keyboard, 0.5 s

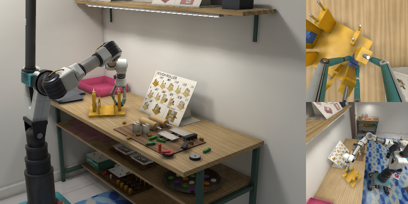R -228 803 2564, -6 98 21, 100 5 8, 26, tips 0 -27 200, 14 8 199, -13 8 199. Base. Camera 1663, 0 29 96, 100 1 0

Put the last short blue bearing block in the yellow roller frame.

> f1 z2 thumb 0 -15 2 index -2 5 1 middle -1 5 1
